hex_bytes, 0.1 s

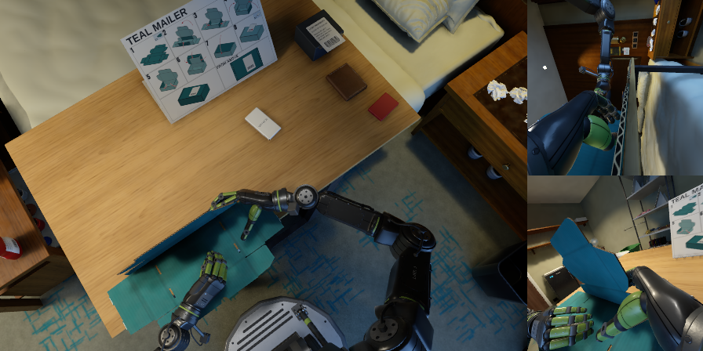R -90 1032 196, -67 41 -62, -74 -26 62, 96, tips 15 -11 123, 21 104 125, 4 104 125, -13 105 122, -28 103 103. L -138 1105 100, -7 46 88, -84 45 -30, 19, tips 13 -30 124, 21 -64 125, 4 -64 126, -12 -65 122, -28 -67 109. Base. Camera 1125, 0 95 30, 100 -1 0

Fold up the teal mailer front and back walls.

7CF7E081C823777757001800800800800800800800800800800800800800800800800800800800800800A297EE802803800800800800800800800800800800800800800800800
